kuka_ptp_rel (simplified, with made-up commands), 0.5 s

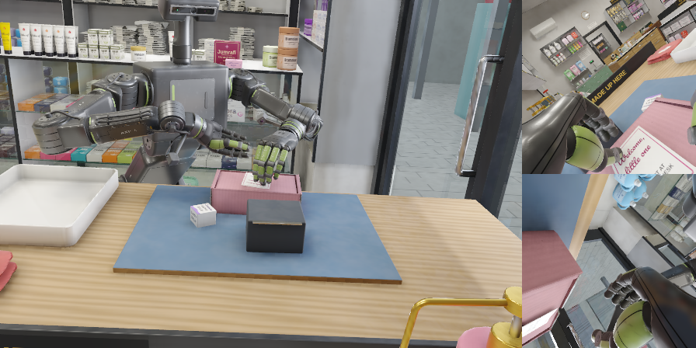R joints 73 52 -68 115 117 -46 -147, 452 -26 982, 61 77 -16, -72 46 -53, 47, tips 15 16 124, 21 79 126, 4 78 125, -12 77 122, -28 80 110. L joints 71 18 -59 77 84 -43 -18, 603 -78 963, 22 -46 -86, -40 76 -51, 14, tips 14 -28 126, 21 -57 126, 4 -58 125, -13 -58 121, -27 -60 109. Torso joints 321. Base. Camera 1417 -690 1357, -75 56 -35, 58 81 6

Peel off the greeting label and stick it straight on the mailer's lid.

R: PTP_REL {A1 4.41, A2 5.93, A3 1.89, A4 6.26, A5 3.95, A6 -1.27, A7 3.93}
R: GRIP(59.8)
R: SET_middle({middle_x 0.0, middle_y 0.9, middle_z 0.1})
R: SET_ring({ring_x -0.1, ring_y 3.7, ring_z -0.5})
R: SET_little({little_x 0.0, little_y 3.0, little_z -0.7})
L: PTP_REL {A1 -2.82, A2 4.09, A3 -1.01, A4 8.39, A5 -4.08, A6 1.38, A7 5.67}
L: GRIP(19.9)
L: SET_thumb({thumb_x 2.1, thumb_y -9.3, thumb_z -0.4})
SET_torso({t1 -1.3})
SET_base({forward 0.0, left 0.0, turn_left 0.05})
